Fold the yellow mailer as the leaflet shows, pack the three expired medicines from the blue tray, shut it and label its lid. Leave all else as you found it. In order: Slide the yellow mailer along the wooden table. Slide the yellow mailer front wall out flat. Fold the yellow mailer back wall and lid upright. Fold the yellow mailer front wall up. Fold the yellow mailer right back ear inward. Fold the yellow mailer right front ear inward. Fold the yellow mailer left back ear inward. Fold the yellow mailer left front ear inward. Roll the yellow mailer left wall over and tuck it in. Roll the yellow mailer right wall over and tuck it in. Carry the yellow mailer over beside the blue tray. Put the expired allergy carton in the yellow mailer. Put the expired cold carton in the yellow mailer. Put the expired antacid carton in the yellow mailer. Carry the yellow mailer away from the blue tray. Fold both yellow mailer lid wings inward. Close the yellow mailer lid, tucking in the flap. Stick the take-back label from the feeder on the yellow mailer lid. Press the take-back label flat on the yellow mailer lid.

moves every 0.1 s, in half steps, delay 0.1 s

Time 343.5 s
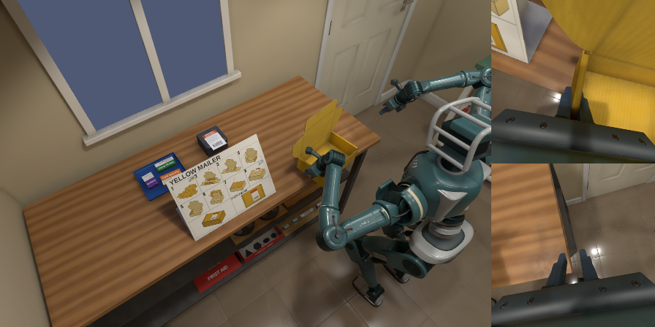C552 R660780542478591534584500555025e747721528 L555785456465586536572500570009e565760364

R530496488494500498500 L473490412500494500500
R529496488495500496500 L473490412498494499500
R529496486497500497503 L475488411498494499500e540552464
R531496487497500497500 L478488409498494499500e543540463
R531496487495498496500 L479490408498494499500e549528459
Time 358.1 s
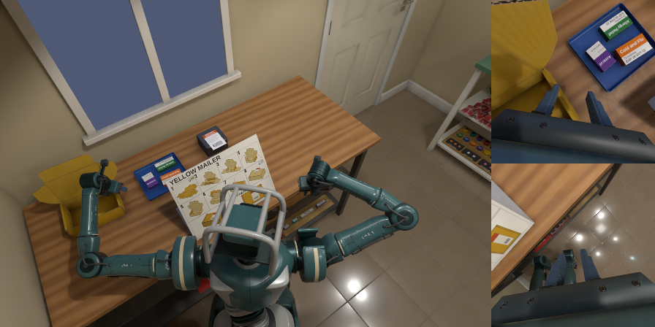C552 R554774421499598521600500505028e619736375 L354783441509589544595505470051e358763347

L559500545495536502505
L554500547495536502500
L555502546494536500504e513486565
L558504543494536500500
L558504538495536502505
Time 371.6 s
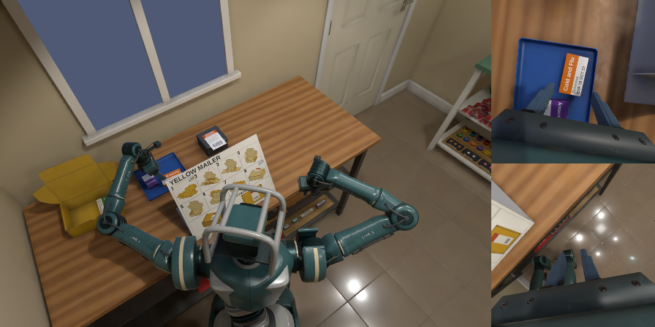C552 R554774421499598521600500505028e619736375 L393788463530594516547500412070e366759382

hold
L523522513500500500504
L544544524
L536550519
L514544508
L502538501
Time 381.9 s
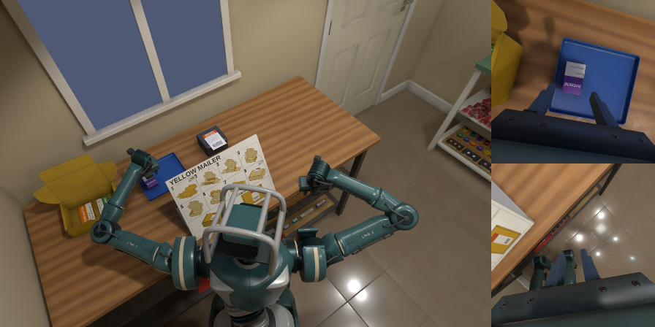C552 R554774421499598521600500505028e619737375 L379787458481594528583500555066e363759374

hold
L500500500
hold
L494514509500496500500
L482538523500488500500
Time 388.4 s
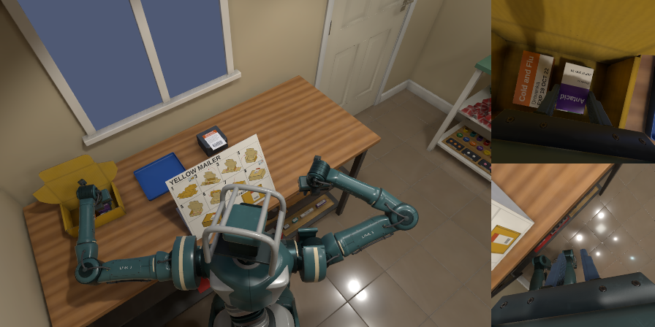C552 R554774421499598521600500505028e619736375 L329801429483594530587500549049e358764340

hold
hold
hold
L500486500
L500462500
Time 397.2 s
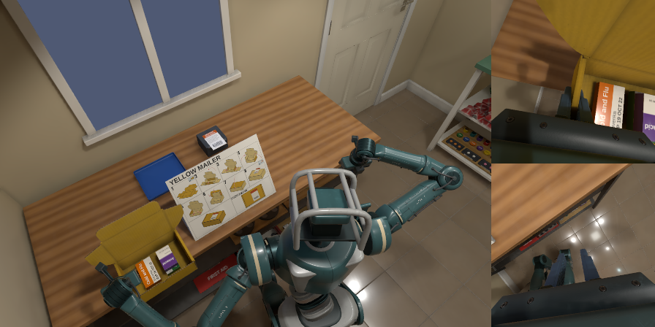C552 R597774446495598520597500525028e670737414 L387771337469584545582500557009e453778287

B504462518
B503461518
B503460518
B504460518
B504460519
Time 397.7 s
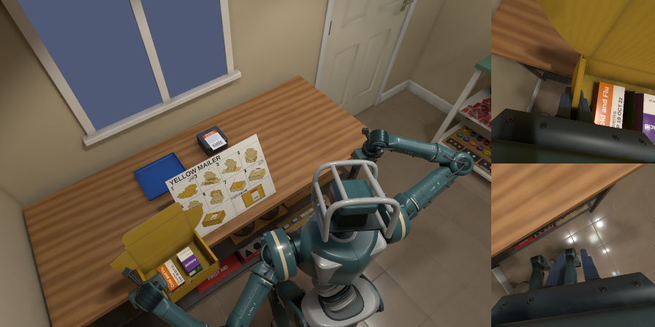C552 R610774456494598520595500531028e685737429 L408771333466584543578500562009e477778288

B504460519
B504460519
B504459519
B504459518
B504459518
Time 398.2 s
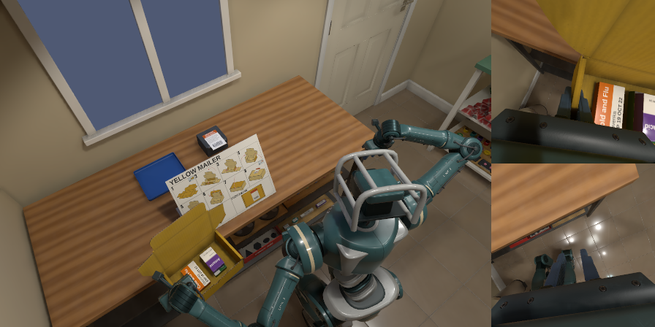C552 R623774468492598519592500538028e700737447 L431771330463584540574500568009e503778290

B504459519
B504460519
B504460518
B504460518
B504460519
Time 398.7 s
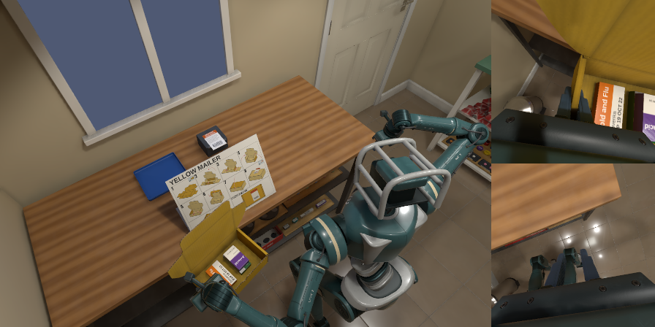C552 R636774481491598519590500545028e714737465 L453771330460584538569500573009e528778295

B503461518
B503462518
B504462517
B504463517
B503463517
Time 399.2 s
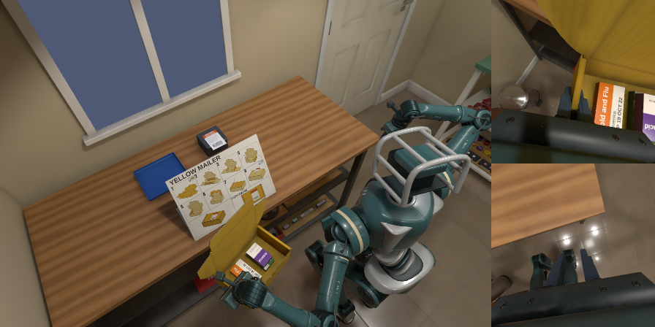C552 R647774493490598518586500551028e726737483 L475771330458584535564500577009e552778301

B503464517
B503465516
B503466516
B503467515
B503468515
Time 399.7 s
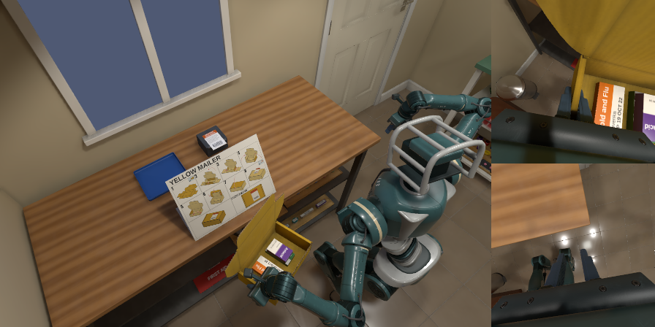C552 R656774506489598517583500556028e736737501 L495771333456584532559500581009e574778308

B503469514
B503470514
B503471513
B503472513
B502474512
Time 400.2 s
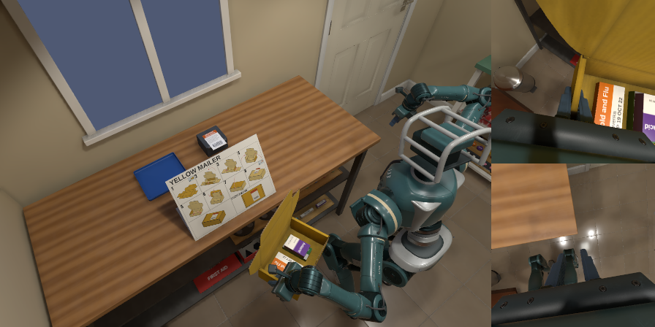C552 R664774517488598517580500560028e743737517 L512771335454584530554500584009e592778315

B502475511
B502476511
B502478511
B502480510
B502481508
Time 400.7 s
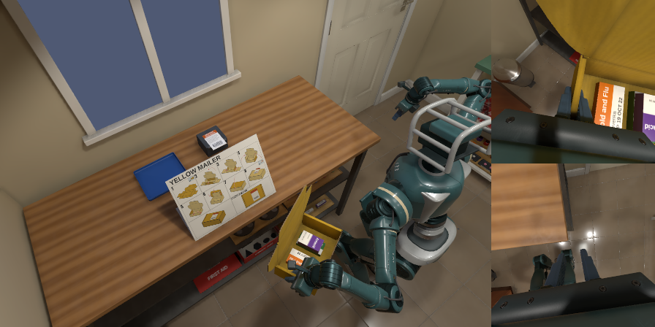C552 R669774527487598516577500564028e749737529 L526771338453584527550500586009e607778322

B501482508
B501484508
B501485507
B501487506
B501489505
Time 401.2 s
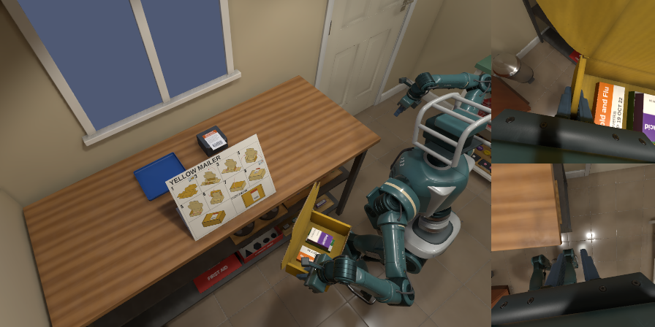C552 R673774533486598516575500566028e752737538 L535771341452584526548500588009e617777326

B501490504
B501492504
B501493503
B500495502
hold
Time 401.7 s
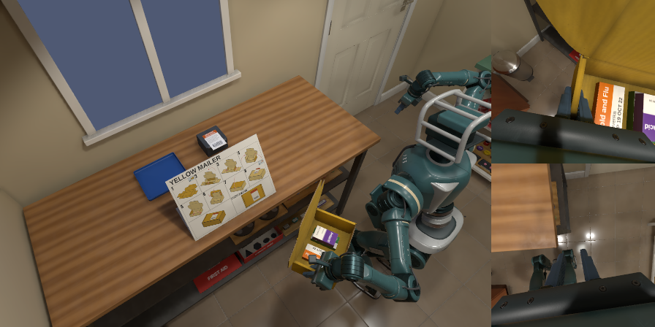C552 R675774537486598516574500567028e754737543 L540771342452584525546500589009e622777329

B500499501
hold
hold
hold
hold
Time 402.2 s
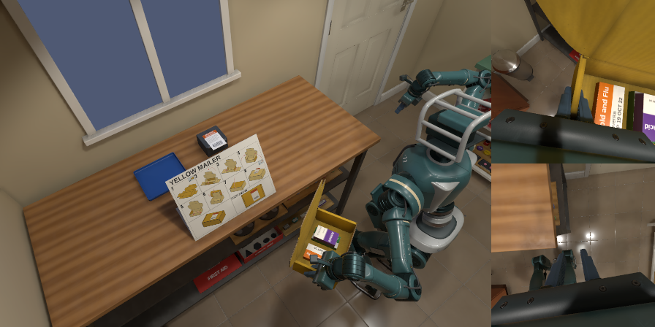C552 R675774538486598515574500568028e754737544 L541771342452584525546500589009e623777329

L499502540502502501500
L495504582502504501500
L495506599500506500500
L497506598501506498500e475500503
L498506596503506499500e473500504
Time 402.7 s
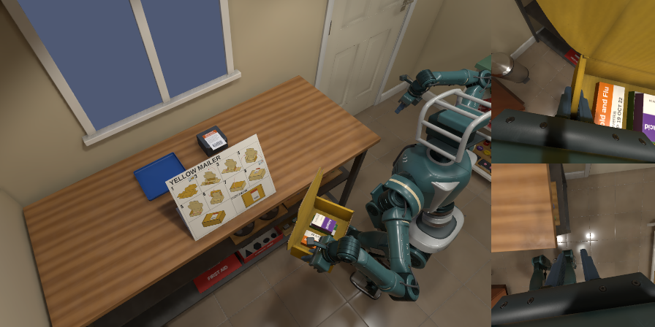C552 R675774538486598515574500568028e754737544 L540772359452584526548501588009e621778330

L498508596503506499500e473498504
L501508595502506501500e470492505
L503508596502506501500e465490506
L503508596503506499500e461486506
L505508597503506499500e452482511
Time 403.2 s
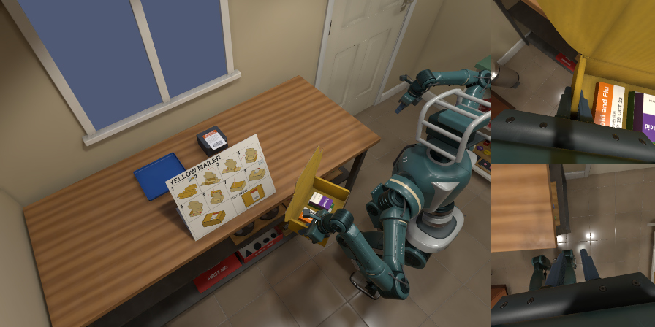C552 R675774538486598515574500568028e754737544 L541775385453584528552500585009e613776331

L505508595502506501500e449484514
L507508595502506501500
L507508595503506499500
L507510595503506499500
L510510594502506501500
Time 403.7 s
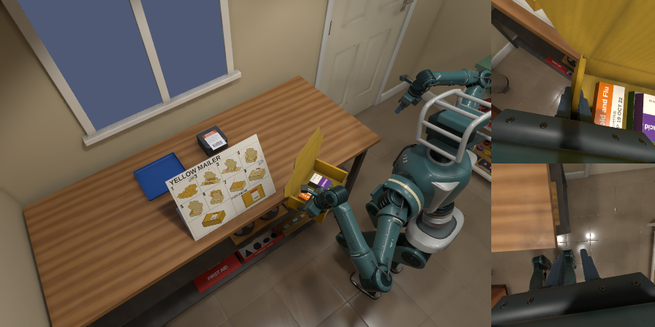C552 R675774538486598516574500568028e754737544 L543777411455584530556500583009e598771335

L512510595502506501500
L512510595503506499500
L512512595503508499500
L514510594503508499500
L517510593503506499500
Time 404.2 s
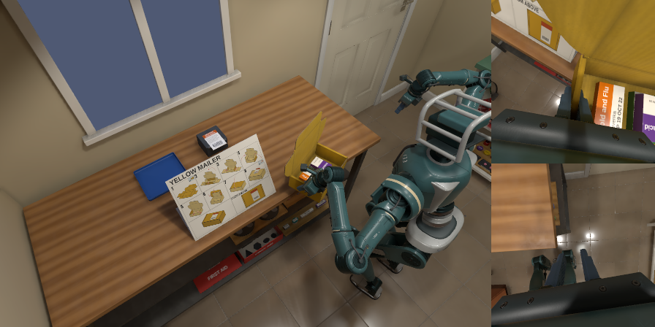C552 R675774538486598516574500568028e754737544 L546781437457584533560500580009e579764348

L517508593502506501500
L519508594502506501500
L521506594503506499500e448488587
L523506593503506499500e456486590
L526506592503506499500e463488593
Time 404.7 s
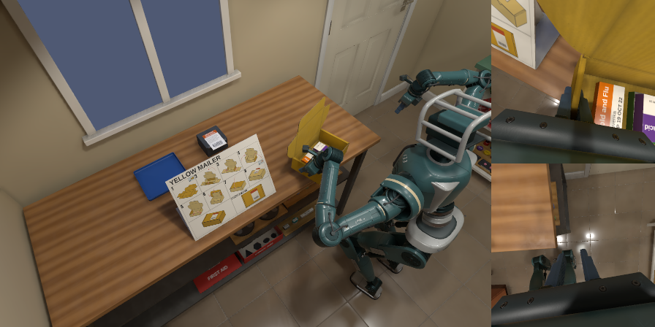C552 R675774538486598516574500568028e754737544 L552784463458584535564500577009e562761370

L526508592503506499500e470490596
L524506591e477488594
L526506592503506499500
L528508593503506499500
L526512592503506499500
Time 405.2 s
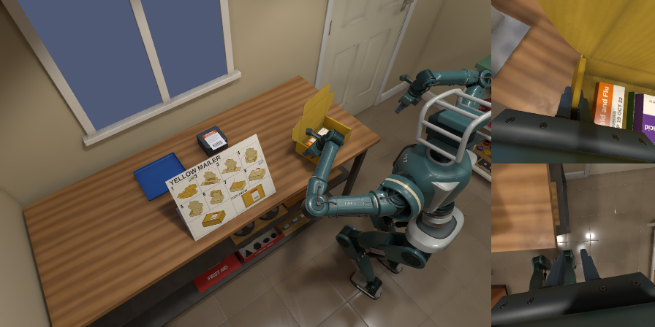C552 R675774538486598516574500568028e754737544 L559786488460584536567500574009e554758397

L526514590502506501500
L527518588502508501500
L528528587503508499500
L525536577503510499500
L516538547503508499500
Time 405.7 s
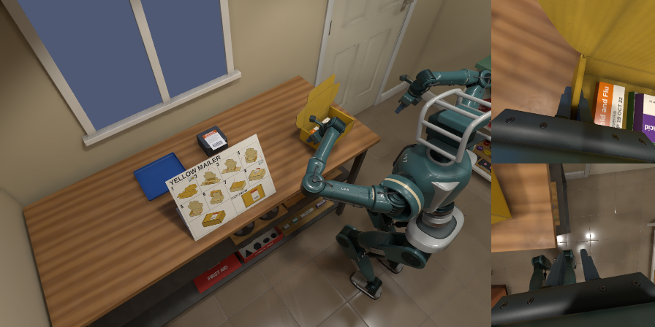C552 R675774538486598516574500568028e754737544 L567792512462584539571500570009e555759421

L506536517
L499530502503502499500
L498526499500502500513
L500514500
hold
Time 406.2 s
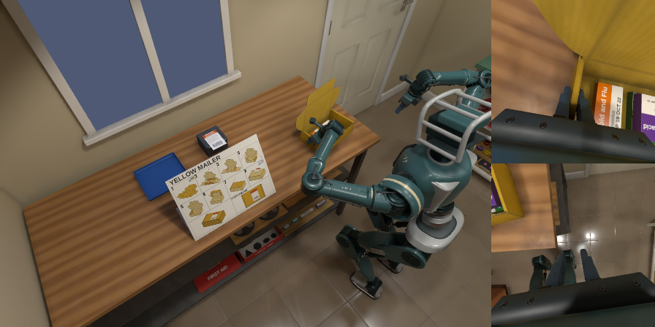C552 R675774538486598515574500568028e754737544 L568801517463584540574500568017e556763426

L501502498
hold
hold
hold
R481500514500486504503 L499456502e501474503
R462498526500474506505 L499416502e504454506
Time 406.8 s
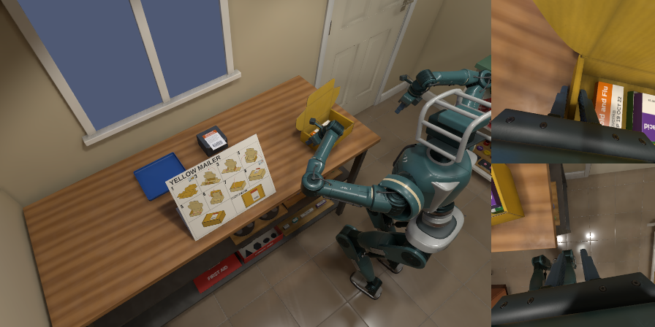C552 R675774538486598515574500568028e754737544 L568801517463584540574500568022e556764426

R456498530499468508500 L499414502500508500500
R456498530498468510500 L498438499498516499504
R455496532500468511500 L493460495498524499500
R458498530501468509503 L488478491501532498505
R456498530501468509500 L483488484501536498500
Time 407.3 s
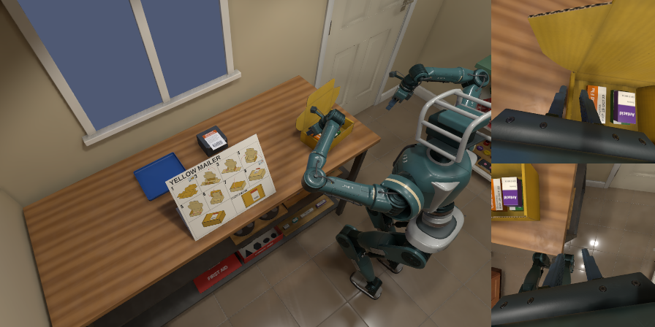C552 R664773545475596509552506585033e750738547 L568783516468584544581500559026e556755424

R456498530501468509500 L480492481501536498503
R458498530500468511500 L477492478501536498500
R457498528498468510503e477494508 L473492476498536499500
R457498528499470508500 L472492474498536499500
R458498529501470509500 L472494474501536498505
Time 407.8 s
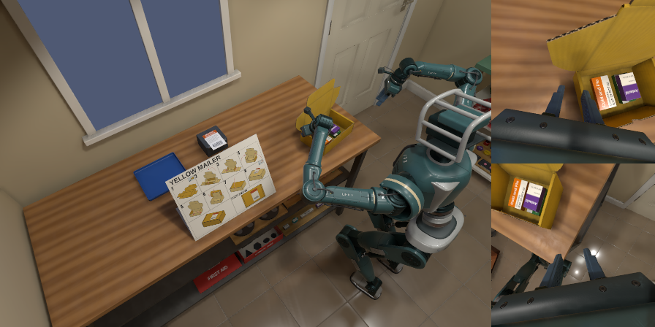C552 R652773554466594499523510597039e744737550 L562780511486584552596498528033e553758412

R458498529500468511500 L473494476501536498500
R458498529500468511503 L476492480499536497503
R458498529501468509500 L479490483499536497500
R458498529499468508500 L482492486498536499500
R458498529499468508500 L484490491500536500500
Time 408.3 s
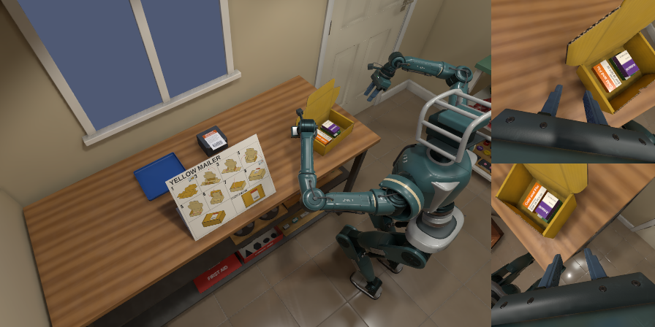C552 R640773561460591487492511599042e735738553 L555778505507584554600496494041e553761405

R458498529500468511503 L486490497501536498504
R459498527500468511500 L484490502499536497500
R458498529501468509500 L482488508498536499500
R460498529501468509500 L481488514500534500500
R460498529501470509503 L481488516501534498504
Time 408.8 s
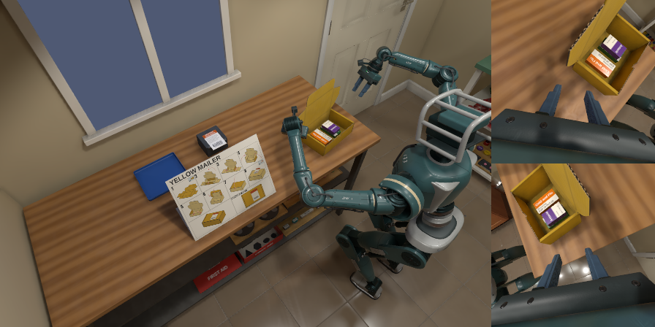C552 R629772569459587474462510592045e720739556 L550774505525584549592495461045e553760411

R460498529499470508500 L480486518499536497500
R461500528499468508500 L479486520498536499500
R464500526501470509500 L483488521500534500500
R467498523501474509500 L486490520501528498500
R477500515500484506500 L490494513501518498500
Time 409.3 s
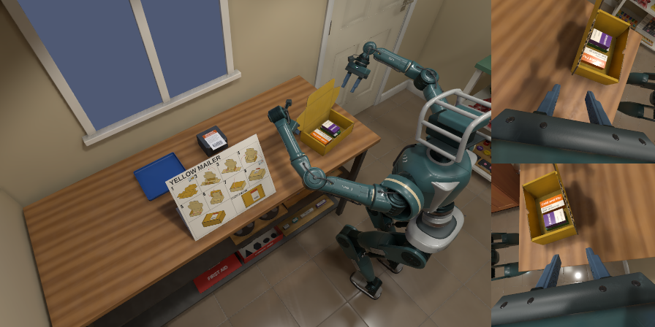C552 R619772577462584461436506577048e699742556 L545771510541583538574494433049e557755429

R488500508501492503503 L494496509500510500500
hold
R500500500500500500500
hold
hold
